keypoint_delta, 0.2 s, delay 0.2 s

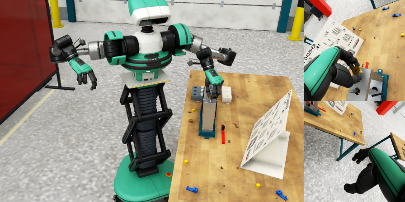R -310 661 1350, -2 100 1, 84 2 -54, 68, tips 15 5 124, 24 88 125, 6 88 125, -9 40 66, -21 39 59. L 309 771 1448, -1 100 0, -51 0 86, 18, tips 15 -28 125, 24 -62 126, 6 -62 125, -10 -43 56, -22 -42 51. Base. Camera 1012, 0 49 87, 100 0 0

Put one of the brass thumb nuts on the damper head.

R500500500504500498496500503t500500500m500500500r500500500l501500500 L499506500508501485493500511t501490498i499504499m500506497r500500500l500500500 B500500500
